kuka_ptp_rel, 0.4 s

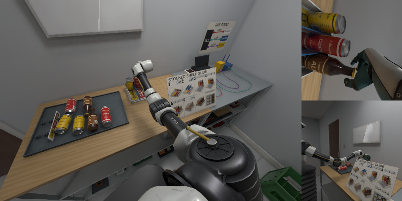R joints 54 22 56 4 -47 -56, 714 -523 180, 37 -72 -58, 89 45 1, 27, tips 15 18 124, 15 76 125, 7 43 74, -10 40 63, -22 39 57. Torso joints 357. Base. Head -40 43. Camera 71 -58 602, 54 -47 -70, -64 -77 2

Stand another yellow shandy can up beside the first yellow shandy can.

PTP_REL {A1 3.19, A2 0.36, A3 2.11, A4 0.30, A5 -5.15, A6 -1.01}
GRIP(27.5)
SET_ring({ring_x 0.0, ring_y 0.0, ring_z 2.3})
SET_little({little_x -0.3, little_y -0.1, little_z 2.1})
